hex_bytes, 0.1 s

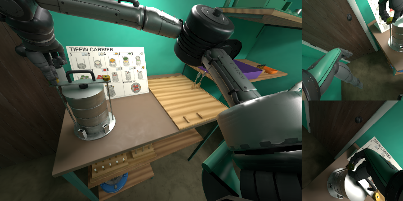R -287 193 303, 1 100 -2, -63 2 77, 19, tips 15 30 124, 24 64 125, 6 64 125, -10 41 64, -21 40 57. L -411 158 75, 0 100 0, 57 0 -82, 96, tips 15 12 123, 21 -106 124, 4 -106 125, -13 -107 122, -28 -104 102. Base. Head -35 29. Camera 439, 7 62 78, 99 -12 0

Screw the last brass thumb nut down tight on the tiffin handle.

80380C7FF7F880BA93F688008008008008008008008008008008008008077FE7EB800800800800800800000800800800800800800800800800800800800800800800800800800800800
